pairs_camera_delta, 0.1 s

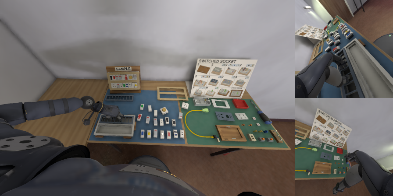R 528 86 317, 0 60 80, 46 -71 53, 96, tips 15 -12 123, 21 106 124, 4 106 125, -13 107 122, -28 104 102. L -211 145 674, 3 57 82, -100 3 2, 24, tips 15 -27 124, 24 -66 125, 6 -66 124, -10 -42 56, -22 -42 51. Base. Camera 657, 0 -60 -80

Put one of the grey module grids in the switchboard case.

R: position x=+0 y=-1 z=+0 | L: position x=+0 y=-18 z=-14 rotation rx=+0.0 ry=-1.0 rz=+0.8 grip=+5 thumb thumb_x=+0 thumb_y=+2 thumb_z=+0 index index_x=+0 index_y=-3 index_z=+0 middle middle_x=+0 middle_y=-4 middle_z=+0 ring ring_x=+0 ring_y=+0 ring_z=+0 little little_x=+1 little_y=+1 little_z=+1
